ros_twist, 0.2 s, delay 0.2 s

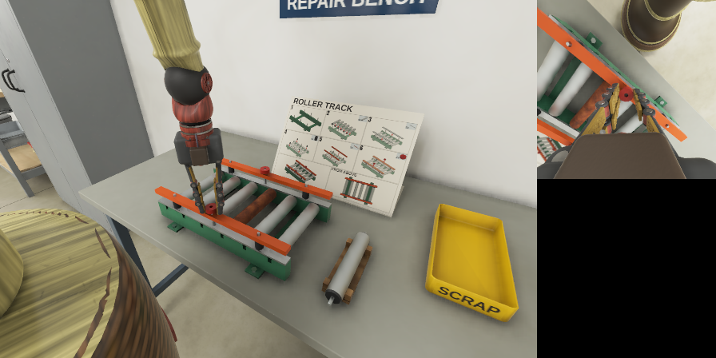R 400 197 127, 0 0 -100, -85 53 0, 27. Camera 174 -271 498, 56 64 -52, 74 -67 -3

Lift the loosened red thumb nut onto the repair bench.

twist: {linear: {x: -0.003, y: 0.002, z: 0.000}, angular: {x: 0.00, y: 0.00, z: 2.01}}
gripper: {position: 0.023}
